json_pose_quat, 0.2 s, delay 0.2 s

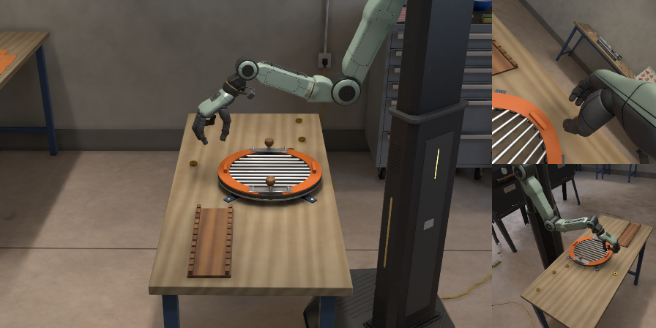R 339 532 147, 1 -1 -100, 34 94 -1, 44, tips 19 25 149, 31 88 150, 9 87 149, -13 49 80. Base. Camera -1507 1653 1140, 74 -50 -45, -56 -83 0
{"arm": {"position": [0.339, 0.532, 0.147], "rotation": [0.003, 0.171, 0.985, -0.003], "gripper": 0.044, "thumb": [0.019, 0.025, 0.149], "index": [0.031, 0.088, 0.150], "middle": [0.009, 0.087, 0.149], "ring": [-0.013, 0.049, 0.080]}, "base": [0.000, 0.000, 0.000]}

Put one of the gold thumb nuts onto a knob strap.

{"arm": {"position": [0.426, 0.547, 0.121], "rotation": [-0.001, 0.048, 0.999, 0.000], "thumb": [0.020, 0.024, 0.148], "index": [0.031, 0.088, 0.149]}}
